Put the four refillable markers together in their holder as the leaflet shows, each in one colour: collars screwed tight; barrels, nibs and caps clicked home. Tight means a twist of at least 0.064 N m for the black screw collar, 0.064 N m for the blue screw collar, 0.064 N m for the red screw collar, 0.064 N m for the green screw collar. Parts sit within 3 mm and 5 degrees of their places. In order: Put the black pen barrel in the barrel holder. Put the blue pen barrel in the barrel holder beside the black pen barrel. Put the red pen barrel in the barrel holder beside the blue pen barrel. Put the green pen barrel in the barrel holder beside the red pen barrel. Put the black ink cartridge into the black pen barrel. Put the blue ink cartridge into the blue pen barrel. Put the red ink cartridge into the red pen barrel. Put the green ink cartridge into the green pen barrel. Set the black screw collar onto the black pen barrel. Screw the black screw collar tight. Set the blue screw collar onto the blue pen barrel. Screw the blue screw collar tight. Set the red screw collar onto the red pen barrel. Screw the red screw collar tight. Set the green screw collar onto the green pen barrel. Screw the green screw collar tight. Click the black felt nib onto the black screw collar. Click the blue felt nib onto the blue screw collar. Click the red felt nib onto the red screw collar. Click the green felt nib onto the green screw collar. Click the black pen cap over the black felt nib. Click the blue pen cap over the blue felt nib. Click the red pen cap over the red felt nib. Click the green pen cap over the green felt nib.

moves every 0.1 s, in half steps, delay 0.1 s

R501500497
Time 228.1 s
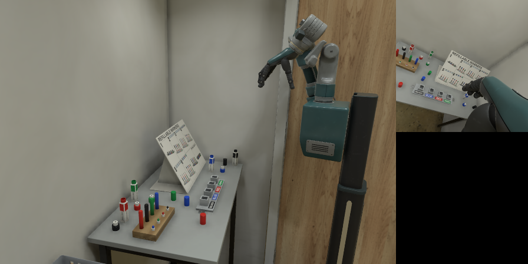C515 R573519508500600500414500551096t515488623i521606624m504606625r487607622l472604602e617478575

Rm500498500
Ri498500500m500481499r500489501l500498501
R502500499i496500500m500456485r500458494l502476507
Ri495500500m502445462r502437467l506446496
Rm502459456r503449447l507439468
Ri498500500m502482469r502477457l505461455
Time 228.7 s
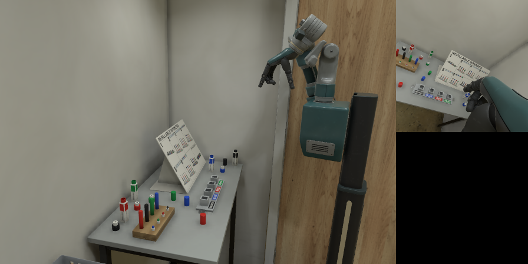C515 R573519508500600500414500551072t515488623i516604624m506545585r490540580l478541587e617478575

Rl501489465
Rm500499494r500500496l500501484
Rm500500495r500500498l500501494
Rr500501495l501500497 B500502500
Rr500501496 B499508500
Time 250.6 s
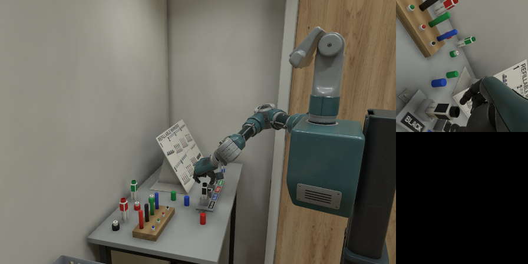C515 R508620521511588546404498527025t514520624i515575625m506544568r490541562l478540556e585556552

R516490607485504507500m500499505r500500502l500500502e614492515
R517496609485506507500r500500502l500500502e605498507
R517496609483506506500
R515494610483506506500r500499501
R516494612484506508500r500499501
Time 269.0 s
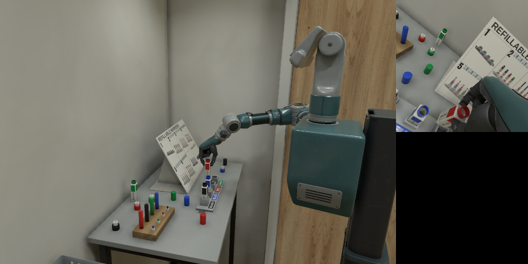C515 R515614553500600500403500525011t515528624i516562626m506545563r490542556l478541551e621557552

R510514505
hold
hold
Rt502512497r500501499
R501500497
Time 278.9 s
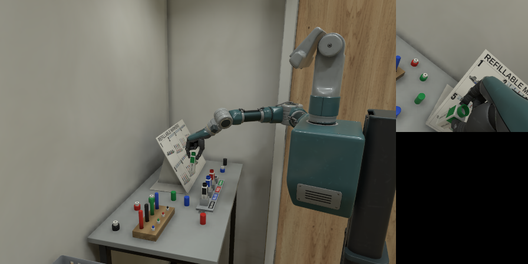C515 R501601550487599503404486523010t515529624i515562626m507545563r490542556l478542551e614555553

R582492577
R577496580
R571504578499502498500
R552538559
R531572535
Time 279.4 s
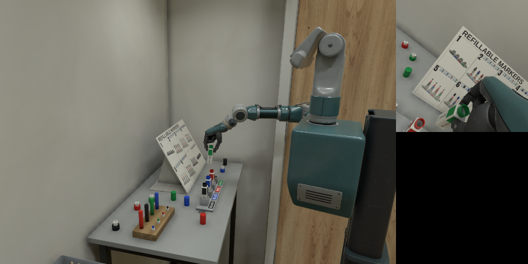C515 R520603570487599503404487524010t515529624i515562626m507545563r490542556l478542551e631556549

R513578513
R504560502
R501532495
hold
hold
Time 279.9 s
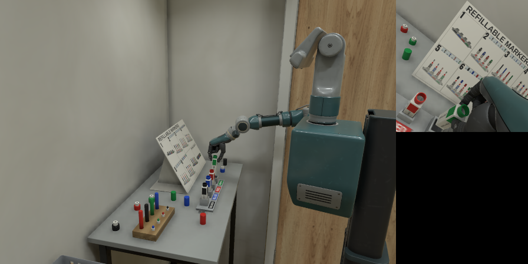C515 R522616572488599503404488524010t515529624i515562626m507545563r490542556l478542551e631558549

R501498497
hold
R499502498
R499504498498500497500
R502506499499502494500e491496505
R502506499499502494500e490496503
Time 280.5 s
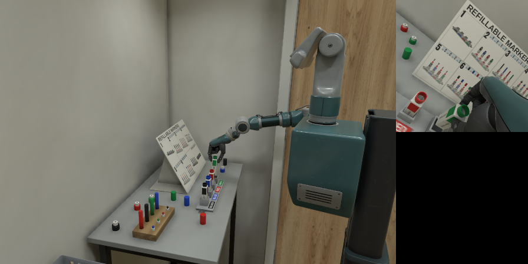C515 R522617572489599502404489525010t515529624i515562626m507545563r490542556l478542551e630557549

R501506497499502494500e490498503
R501508497e490500503
R499508498499500498500
R501508497
R501508497
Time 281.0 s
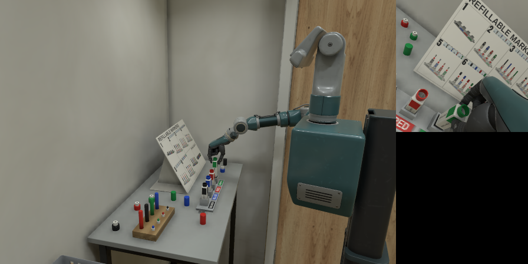C515 R522619572493600501404493526010t515529624i515562626m507545563r490542556l478542551e628557550

R501508497
R501508497
R500506496
R500504496
hold
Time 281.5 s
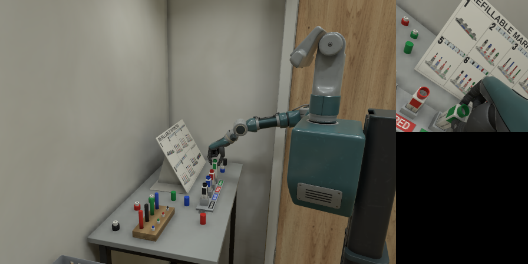C515 R522622572493600501404493526010t515529624i515562626m507545563r490542556l478542551e628557550

hold
hold
R502508496t502521493i503480492m500500501
R502518496t503530488i505471487
R501526497t504531488
R501530497i506470487r499501500
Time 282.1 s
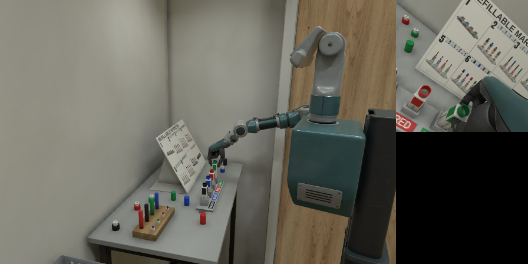C515 R522623572493600501404493526009t515530624i516562625m507545563r490542556l478542551e627558550

R501530497i504470486m500500499
R502532496
R502530496
hold
hold
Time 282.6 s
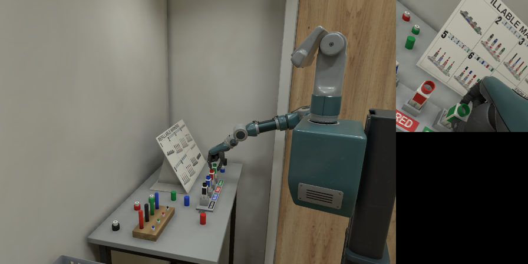C515 R522628572492600501404492526009t515530624i516562625m507545562r490543556l478542551e626559550

R502508496t503523492i504477491
R501500497t501508498i501492498
R501500497t500499500i499500500
Rt499499500i498501500
Rt499499500i499502500
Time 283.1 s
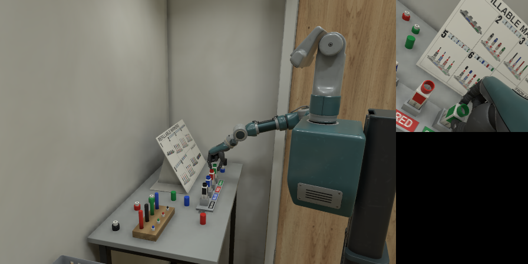C515 R522628572493600501404493526013t516527624i516564626m507545562r490543556l478542551e626559550

R502494496t500499500i500502500
R501472497t500495500i500506500m500500502r500499501l500499501
R498446492t500495500i500507500m500499506r500500503l500500503
R484430474t500497500i500505500m500498507r500498506l500499504
R467432454501500497500m499499507r500499503l501497504
R448456431m499500506r501497504l501498505
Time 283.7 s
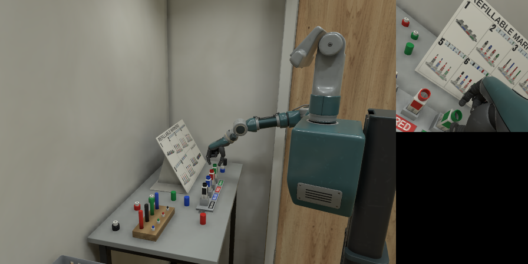C515 R520617569493600501404493526020t515523624i516571626m507543569r490541560l478541554e626557550

R436484415r500498503e444498515
R432500408499500498500i499499500r500499503e434498514
R432502408m500500501r500500502l500500502e428498513
R434502407501500497500
R434500407r500501502
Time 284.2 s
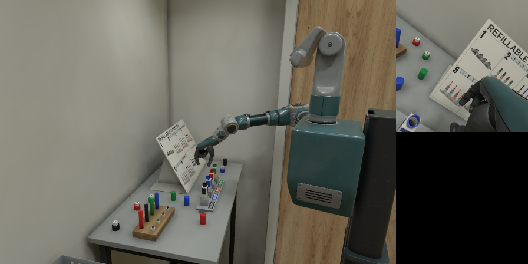C515 R502614545495600501404495526020t515523624i515571626m506543574r490539565l478539559e609557554

R434502407
R434502407499498498500
R434502407e406504492
R432502408e398504482
R432502408502500499500e397504476
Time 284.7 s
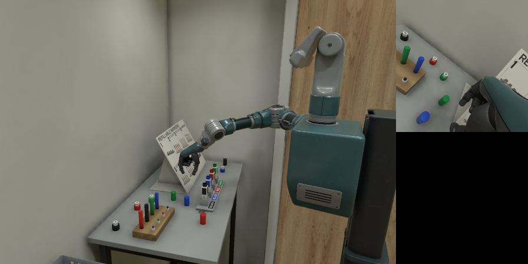C515 R486615524497600500403497525020t515523624i515571626m506543574r490540566l478539560e584559552

R431500406e401504471
R434502407501500497500e401504464
R432500408
R433502410
R433502410500500500500
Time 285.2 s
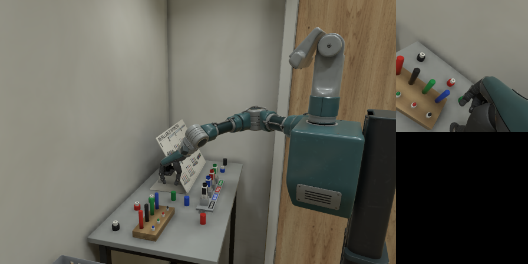C515 R468615500499600500403499525020t515523624i515571626m506543574r490540566l478539560e558560542

R435502408e413500438
R438504414499500498500
R452510433
R471520457
R489516481
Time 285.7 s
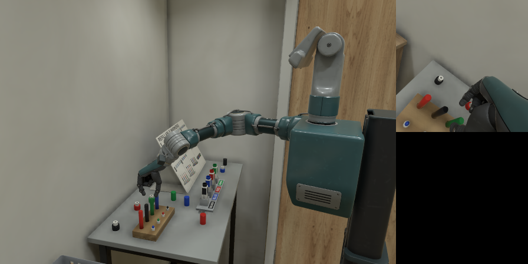C515 R453617480501600500403501525020t515523624i515571626m506543574r490540566l478539560e541562528

R498506492
hold
hold
R499516498t500502500i500498499
R499532498t500504500i501493499r500500499l501500499
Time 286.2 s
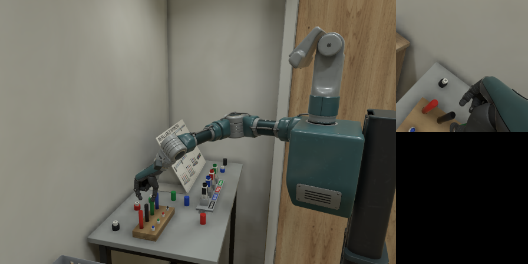C515 R452619479500600500403500525020t515523624i515571626m506543574r490540566l478539560e540563527

R501538497t500502500i500498500r500499500l501500500
R501530497t500503499i500496499r500500499
R501518497t499499500i499502500r500500501
hold
hold
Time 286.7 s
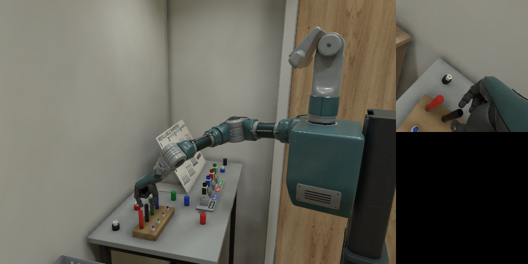C515 R452626479500600500403500525016t515525624i515568625m506543574r490540566l479539560e540567526

Rt500499500
Rt500503500i500498500
Rt500505500i500496500
Ri500495500
Rt500504500i500495500
Rt500504500i500495500
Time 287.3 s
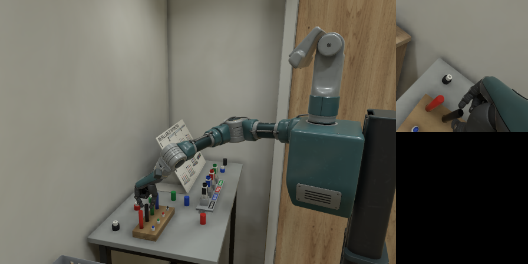C515 R452626479500600500403500525009t515530624i515564625m506543574r490540567l479539560e540567526

R501500497t500504500i500495500
Rt500504500i501495500
Rt500504500i501495500
Rt500503499i500496499r500500499
Rt501509497i501491497m500500498r500500497l500500498
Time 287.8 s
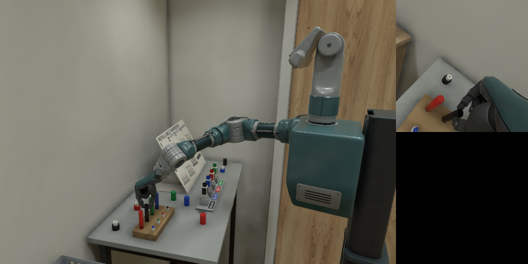C515 R452626479500600500403500525004t515533625i516559626m506543574r490540566l479539560e540567526

Rt501514495i502487494m500500497l500500497
Ri502487495m500500497r500500497
R501494497t501515495i502486495m500500497r500500497l501500497
R501474497m500500497r500500497
R505450501m500500497r500500497l501501498e502468508
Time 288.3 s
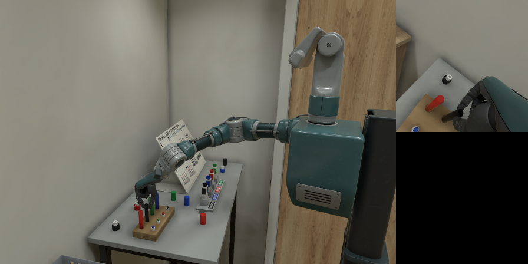C515 R452625479500600499403500525002t515534624i516559625m506544570r490540562l479539556e540566526

R527438517m500500497r500500497l500500498
R554442535502500499500
R575452550t502514496m500500497r500501497l500500498
R585460556
R588464556m500500497l500501498e586480560
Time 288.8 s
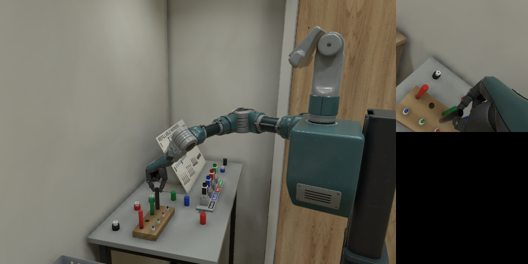C515 R466611489500600500403500525003t515534624i516559625m506544566r490541558l479540553e553558538

R588464556e589478554
R588466556m500501498r499501499l500501499e594480551
R586466557
R586466557
R586466557r500502499l500501499
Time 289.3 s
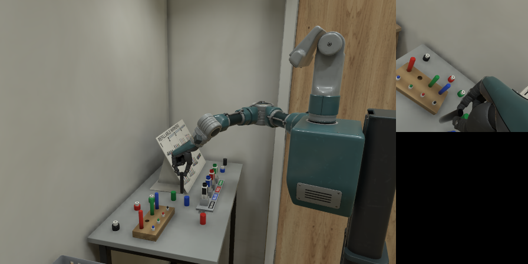C515 R490601506500600500403500525003t515534624i516559625m506545563r490542556l478541551e578554550

R586466557
R582470553
R563486539e586490506
R541504524501500497500e555494502
R518508510e526502501
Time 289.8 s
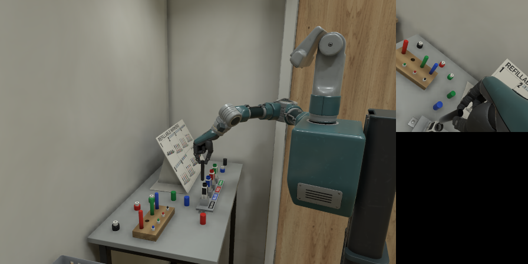C515 R507598517500600500403500525003t515534624i516559625m506545563r490543556l478542550e601552554

hold
hold
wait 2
R502502499
R502506499498500501500
R502508499
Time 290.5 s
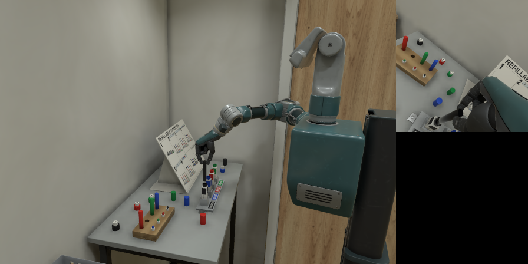C515 R507598517501600500403501525003t515534624i516559625m506545563r490543556l478542550e602552554

R503508498
R503506498499500503500
R501506497
R501506497
R501508497
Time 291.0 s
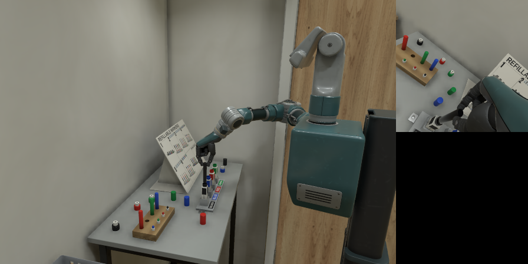C515 R507601518499600499403499525003t515534624i516559625m506545563r490543556l478542550e603553554

R501508497
R501508497
R501508497
R501508497
hold
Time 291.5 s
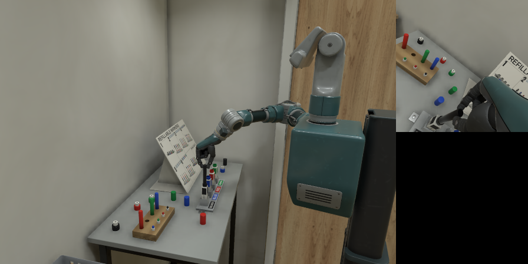C515 R507603518499600499403499525003t515534624i516559625m506545563r490543556l478542550e603554554

hold
hold
R501518495
R501538495
R500554496
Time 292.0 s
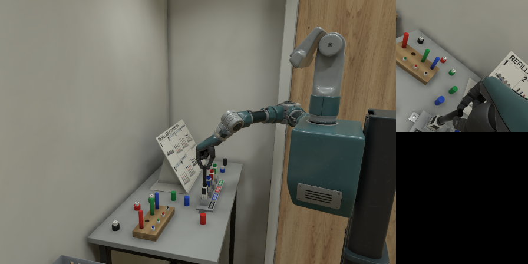C515 R507606518499600499403499525003t515534624i516559625m506545563r490543556l478542550e603556554

R501558497
R501554497
R501544497
R501526497
hold
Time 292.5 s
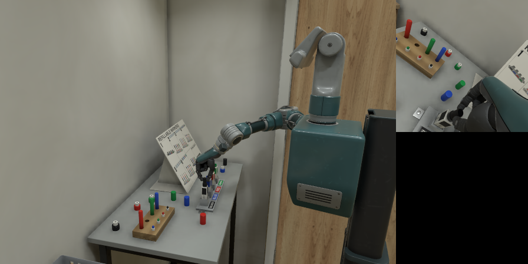C515 R507619518499600499403500525003t515534624i516559625m506545563r490543556l478542550e603561554

hold
hold
Rt501507498i501493498
Rt500501500i500499500
Rt500499500i500501500
R501498497t500498500i500501500
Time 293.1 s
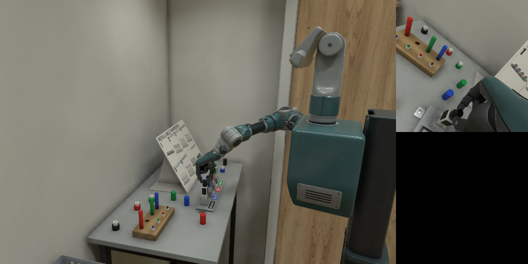C515 R507619518499600499403499525005t515533625i516560626m506545563r490543556l478542550e603561554

Rt500498500i500502500
Rt500498500i499503500
Rt500493500i499508500m500498503r500498504l500499503
Rm500499504
Rm500499508r500498507l501498506
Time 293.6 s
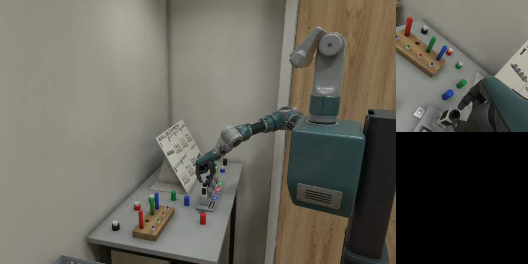C515 R507619518499600499403499525012t515528625i515566626m506544565r490542558l478541552e603561554

Rr500500504l501499503
Rr500500504
Rm500500502r500500502l500500502
Rm500500502r500500502
Rm500500502r500500502
R501498497m500500502l500500502
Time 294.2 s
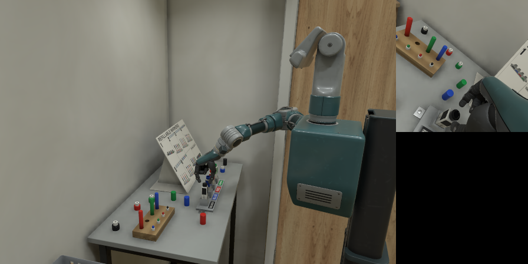C515 R507619518499600499403499525017t515525624i515569626m506543573r490541565l478540558e603561554

Rr500499501
R494490494
R480476491l501499501
R455474483e451486500
R425486473
R405498467
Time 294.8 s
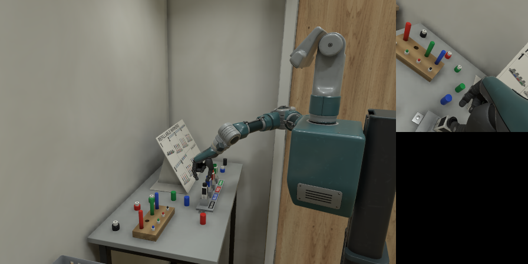C515 R501615516499600499403499525017t515524624i515569626m507543574r490540566l479539560e592559553

R398500464502500499500
R398500464
R398498464e400498467
R399500465
R402498466
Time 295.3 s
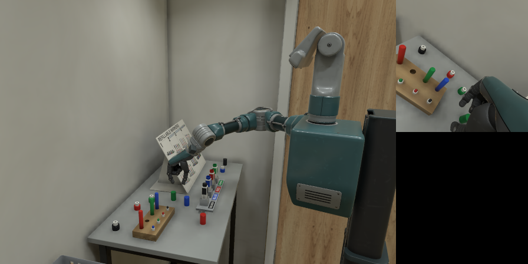C515 R474616507500600499403500525017t515524624i515569626m507543574r490540566l479539560e565560545

R419506470
R443516479503500501500
R469520488
hold
R499502498
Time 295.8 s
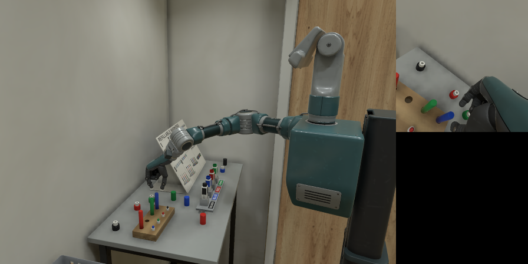C515 R458619501501600500403501525017t515524624i515569626m507543574r490540566l479539560e553562538

hold
hold
R502516496
R504530495
R504536495
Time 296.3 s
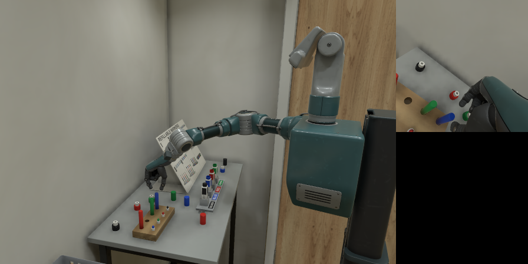C515 R458622501500600500403500525017t515524624i515569626m507543574r490540566l479539560e553564538

R501530497
R502520496
hold
R501498497
hold
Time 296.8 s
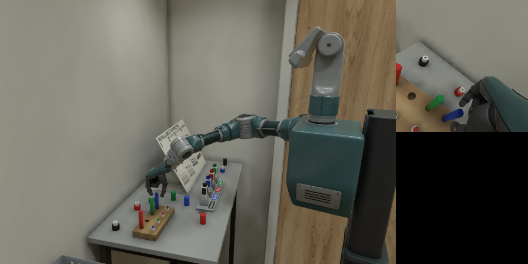C515 R458626501500600500403500525017t515524624i515569626m507543574r490540566l479539560e553566538

Rt500503500i500495500
Rt500506500i500493500
Ri500493500
Rt500505500i501493500
Rt500504500i501493500
Rt500505500i501493500
